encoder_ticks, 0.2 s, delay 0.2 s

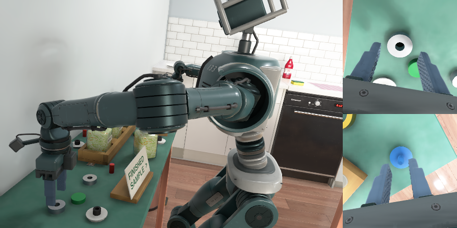R joints 123 112 -123 121 -105 88 -146, 295 -492 68, 13 -5 -99, -39 -92 -1, 26. L joints 106 62 -122 95 -84 71 -143, 463 370 49, 0 0 -100, 12 -99 0, 55. Torso joints 364. Base. Camera 145 936 485, 9 -95 -31, -98 -13 11
3449,3325,649,3419,849,3048,391,26,3251,2753,656,3130,1091,2860,421,55,364,0,0,2048

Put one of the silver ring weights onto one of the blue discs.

3449,3325,649,3419,849,3048,391,26,3223,2747,651,3124,1079,2832,430,55,364,0,0,2048
